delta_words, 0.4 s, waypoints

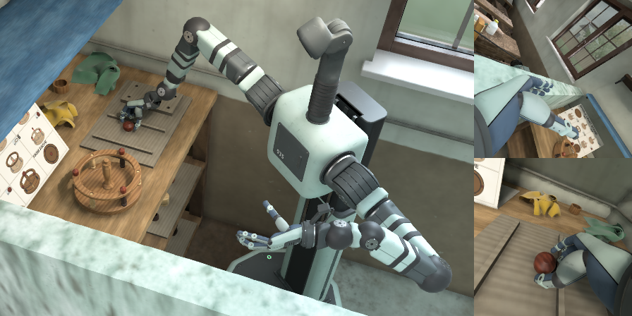R -251 1518 1614, -27 88 -38, -81 1 59, 33, tips 12 8 104, 13 71 105, 6 37 62, -8 34 55. L 144 1107 879, -80 -10 59, 60 -25 76, 81, tips 13 10 103, 18 -89 104, 3 -89 105, -11 -90 102. Base. Camera 1553, 7 72 70, 100 -9 0

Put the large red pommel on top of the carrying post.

R left 2 down 7 near 3 tipaway 0 close 1t500501500i500499500m500500499r500500500 L right 0 tipaway 0 B500500500
